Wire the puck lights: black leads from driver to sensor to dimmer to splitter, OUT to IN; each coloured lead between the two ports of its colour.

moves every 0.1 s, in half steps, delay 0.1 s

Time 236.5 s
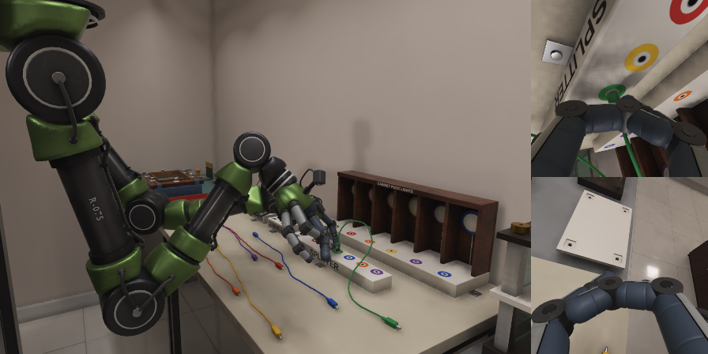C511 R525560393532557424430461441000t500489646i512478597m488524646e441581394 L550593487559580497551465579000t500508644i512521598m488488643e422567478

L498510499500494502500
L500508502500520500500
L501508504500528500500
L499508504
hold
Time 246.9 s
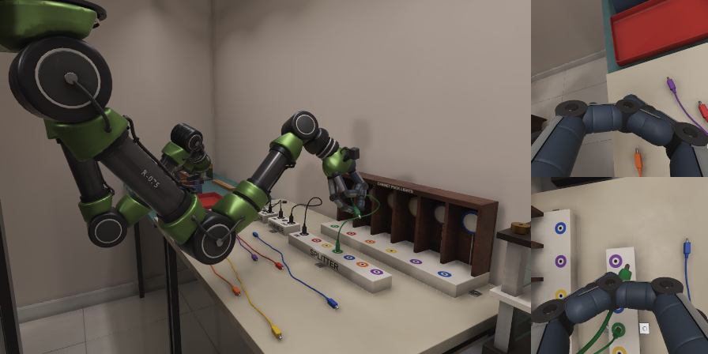C511 R557557460535588468415517450000t500492644i512478597m488512643e469562424 L429560562452558566587540529000t500511645i512521598m488475647e387581490

R499486630561518497500
R501492631562516499500
R501494631560516502500
R502494633559514504500
R502494635559512504500
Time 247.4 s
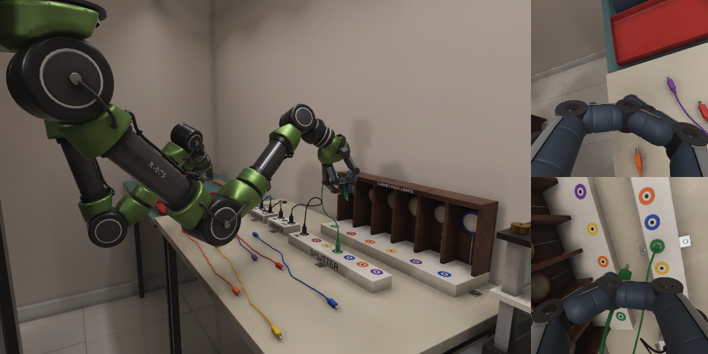C511 R557554489534594504410534474000t500492644i512478597m488512643e471556431 L429560562452558566587540529000t500511645i512521598m488475647e387581490

R503498639557510507500
R503504639555508507500
R505526637549508509500
R507554628543506508500
R509590603530504505500
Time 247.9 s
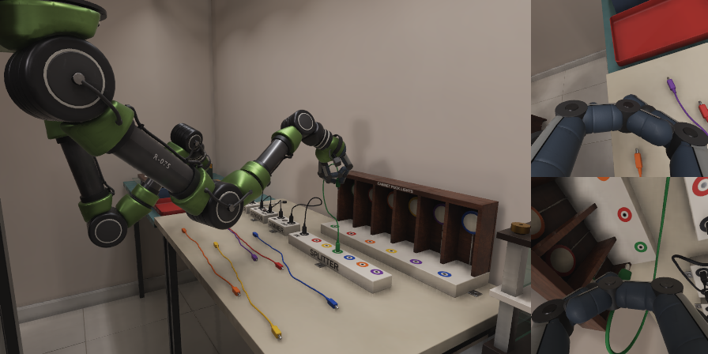C511 R558555520531587538407535495000t500492644i512478597m488512643e472549439 L429560562452558566587540529000t500511645i512521598m488475647e387581490

R508618576517502504500
R508628543
R507620521
R505600505
R502574500
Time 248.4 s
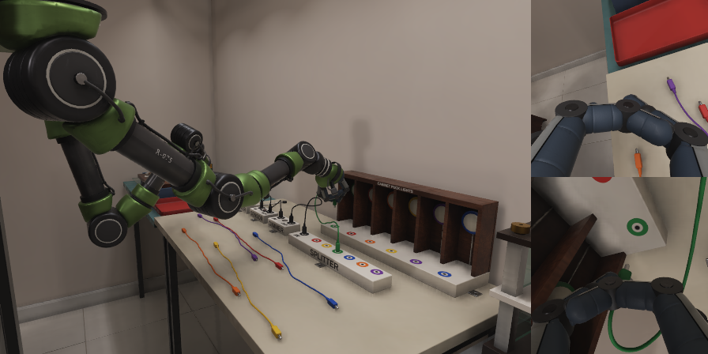C511 R560577536529582549405532502000t500492644i512478597m488512643e472546443 L429560562452558566587540529000t500511645i512521598m488475647e387581490

R501544498
hold
hold
hold
hold
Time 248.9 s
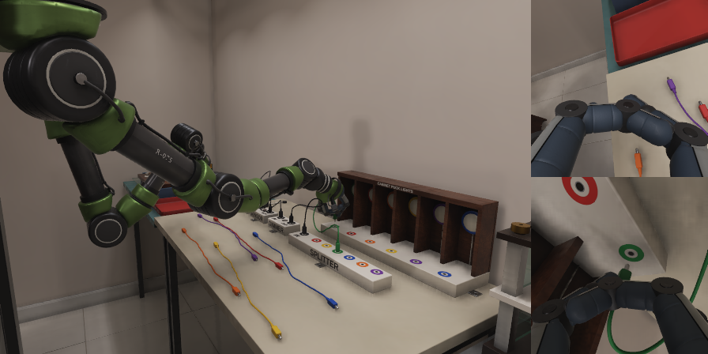C511 R560587537529582549405532502000t500492644i512478597m488512643e472546442 L429560562452558566587540529000t500511645i512521598m488475647e387581490

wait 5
R498504499502500500500
R500508498
R500514498501498498500
R499514496501498498500
R497516497
R497516497502500500500
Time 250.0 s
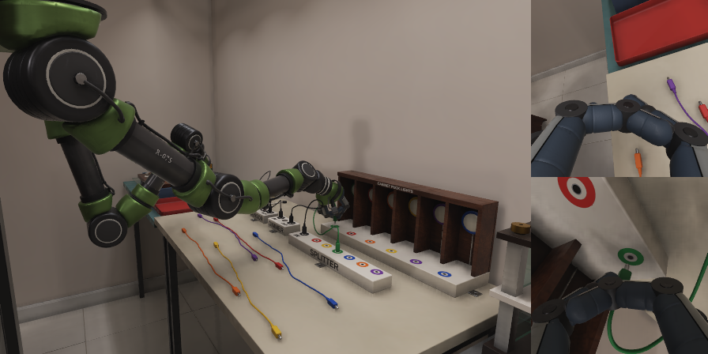C511 R560589537529581550406533501000t500492644i512478597m488512643e472546442 L429560562452558566587540529000t500511645i512521598m488475647e387581490

R500516498
R500516498500498500500
R501514498500484500500
R501516496500474500500
R501516496500490500500
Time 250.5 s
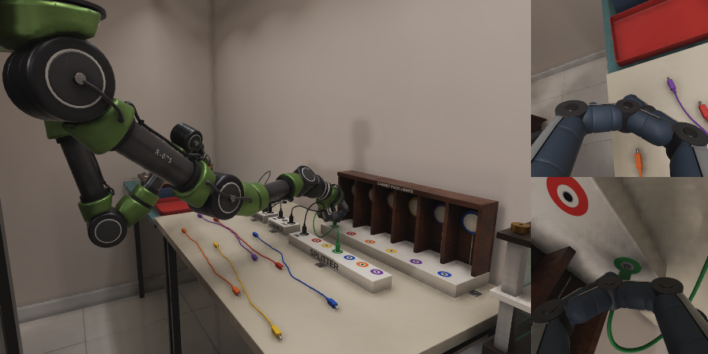C511 R560592537528581551406534499000t500491644i512478597m488511642e472546442 L429560562452558566587539529000t500511645i512521598m488475647e387581490

R497516497500516500500
R493514498498536500500
R493514498498540500500
R496510499500516500500
R500508498500490500500
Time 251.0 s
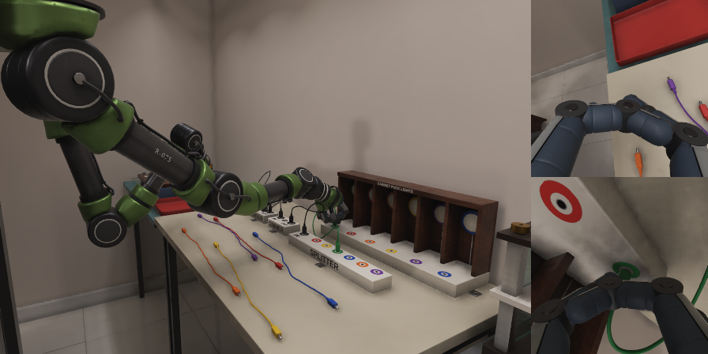C511 R560594537532581549406533507000t500491644i512478597m488511642e472545444 L429560562452558566587540529000t500511645i512521598m488475647e387581490

R501506496500482500500
R501506496
L500498498
R499506496498498500500
hold
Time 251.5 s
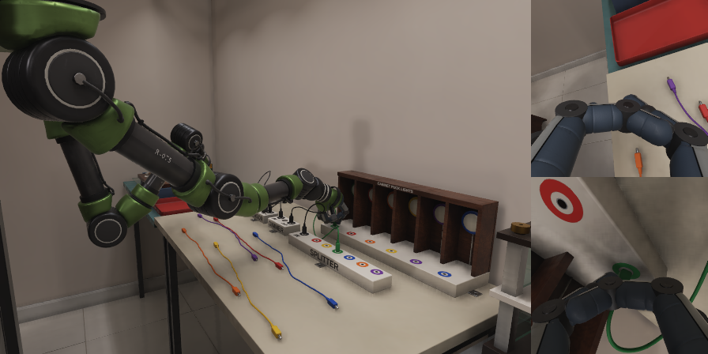C511 R560594537530580551406534503000t500492644i512478597m488512642e472546442 L429560562452558566587540529000t500511645i512521598m488475647e387581490

hold
hold
R499512496
R497516497
hold
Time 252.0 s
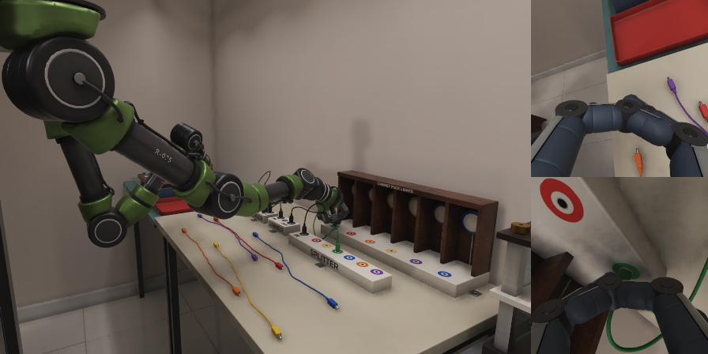C511 R560594537530581551406534502000t500492644i512478597m488511642e472546442 L429560562452558566587540529000t500511645i512521598m488475647e387581490

hold
R500506498
R499496496
R499494496
hold
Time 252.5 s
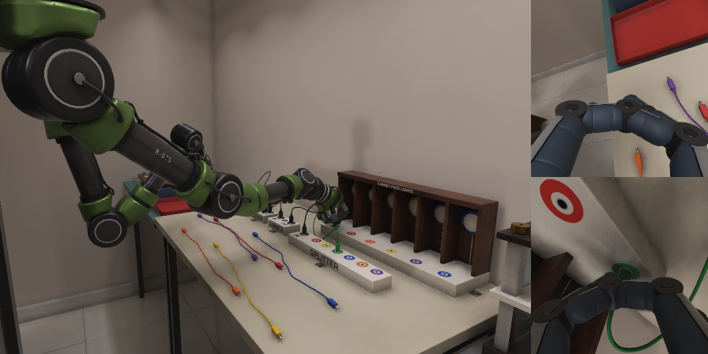C511 R560594537530581551406533502000t500492644i512478597m488512642e472546442 L429560562452558566587540529000t500511645i512521598m488475647e387581490

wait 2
R498496499
hold
Rt500495503m500512499
Rt500493504m500510497
Rt500491505m500510497
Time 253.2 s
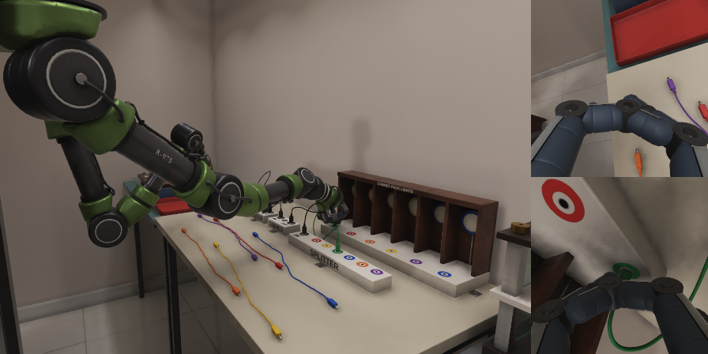C511 R561593537530581550406533502000t500490645i512478597m488514642e472546442 L429560562452558566587540529000t500511645i512521598m488475647e387581490

Rm500513498
Rt500501499m500507504
Rt500505497m500501504
Rm500496504
Rm500498504
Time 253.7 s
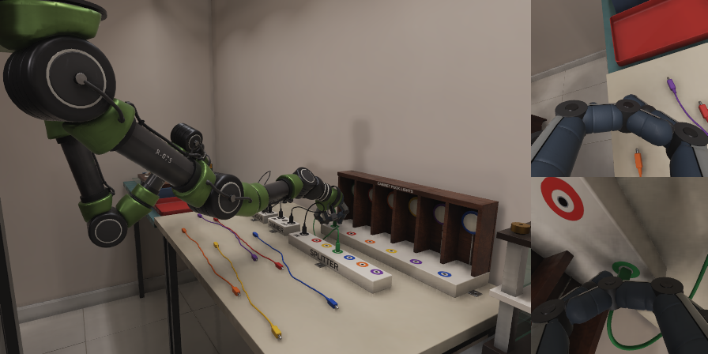C511 R560593537530581551406533502000t500487647i512478597m488526643e472546442 L429560562452558566587540529000t500511645i512521598m488475647e387581490

hold
hold
R493478481
R490454465
R485416454
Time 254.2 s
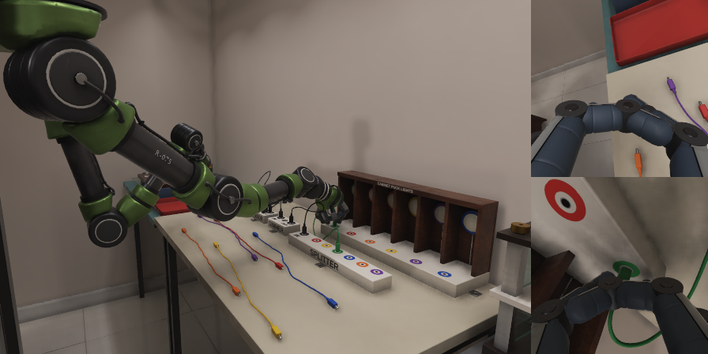C511 R560592536530581550406533502000t500488646i512478597m488525646e472547442 L429560562452558566587540529000t500511645i512521598m488475647e387581490

R482384453t500501500m500499500
R479362456
R475358457496500499500
R467372442482500494500
R459392424469502489500
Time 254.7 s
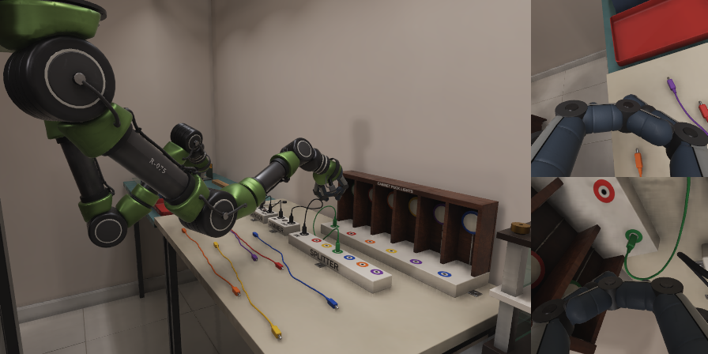C511 R556567526530581550406534502000t500489646i512478597m488524646e469554436 L429560562452558566587540529000t500511645i512521598m488475647e387581490

R451424401458502488500
R447452385450504488500
R448476379444504491500
R448488379443502493500
R452496380439500496500
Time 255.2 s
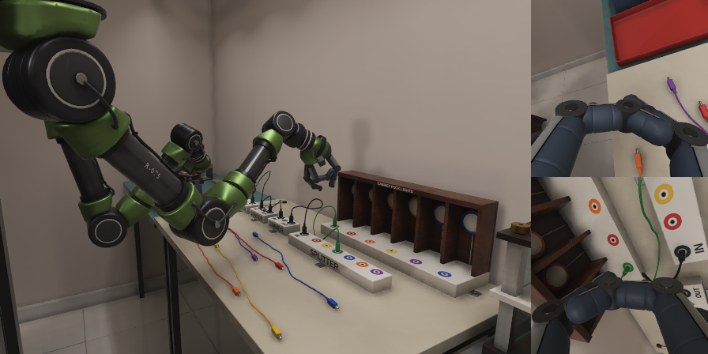C511 R546554504538590521409541491000t500489646i512478597m488524646e464558434 L429560562452558566587540529000t500511645i512521598m488475647e387581490

R454500379438500499500
R460502378437498503500
R462504379438496507500 L503500495
R468504378438494509500 L519502487
R472506377439492513500 L543508475
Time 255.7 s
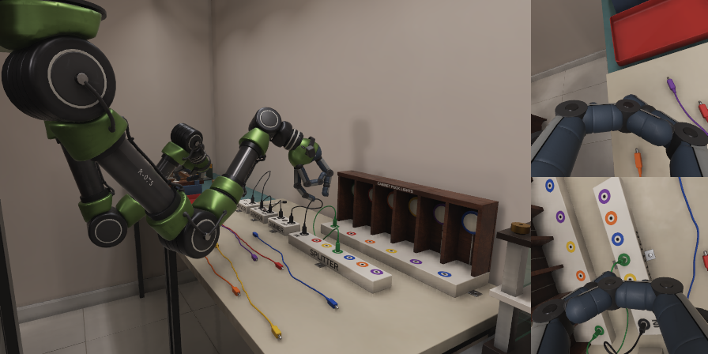C511 R538555478538591482410532472000t500489646i512478597m488524646e459563430 L430560562452558566587540529000t500511645i512521598m488475647e387581490

R476506376440490515500 L578514456
R480508375443488518500 L603520442500502500500
R481508373445484520500 L620522434
R481508373446482523500 L625524430498504500500
R480508369448480525500 L625524430498506500500
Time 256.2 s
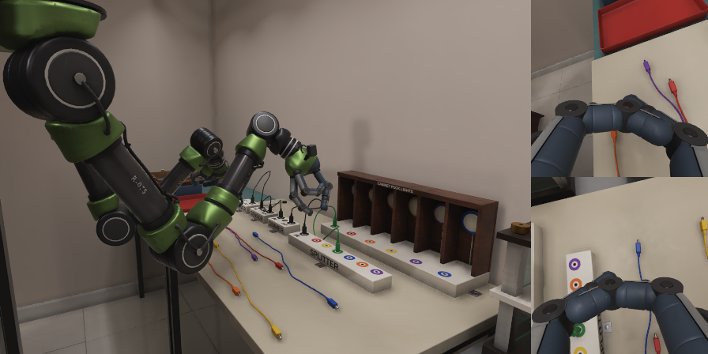C511 R533556451532580449411507455000t500489646i512478597m488524646e457568423 L449564552452557566587540528000t500511645i512521598m488475647e395579489

R478508369452478524500 L625524428
R479508365457476525500 L625524430500508498500
R479510363459476524500 L625524430500508498500
R478510359463476524500 L625528430501510498500
R478508359468476520500 L622536433501510498500
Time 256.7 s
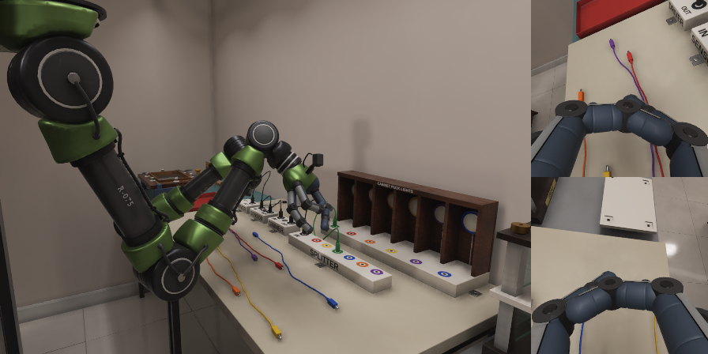C511 R529558422530564429421474444000t500489646i512478597m488524646e452575410 L476569538455557568588541524000t500511645i512521598m488475647e410574486

R478506369477482516500 L613556441501512498500
R480506383 L599576451501512498500
R484504407495496503500 L571592470
R487502431 L542596488500508498500
R491500461 L517584502
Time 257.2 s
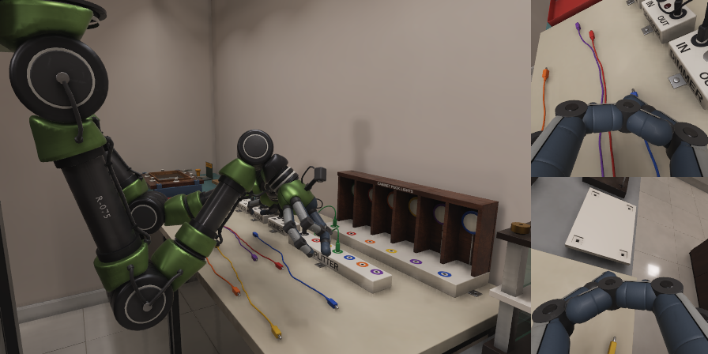C511 R526560396532558425430461440000t500489646i512478597m488524646e443580397 L498583527460556572590540519000t500511645i512521598m488475647e421568482

R494500483 L503566505
L498538507
L497518503
hold
hold
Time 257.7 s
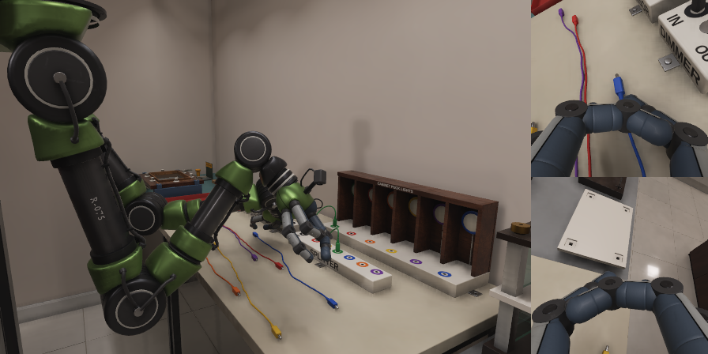C511 R525560393532558425430461440000t500489646i512478597m488524646e441581394 L499594528461557573590539517000t500511645i512521598m488475647e419569482

L498498500
hold
hold
hold
R497498503
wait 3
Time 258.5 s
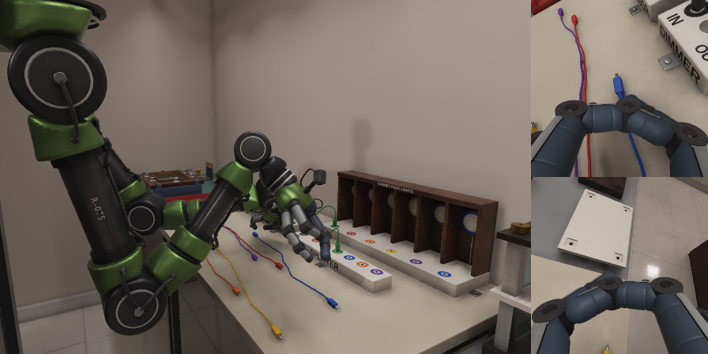C511 R525560393532558425430461440000t500489646i512478597m488524646e441581394 L499594528462557573590539517000t500511645i512521598m488475647e419569482

hold
L494502508
L491506514
L486512526
L483518533
L482522537
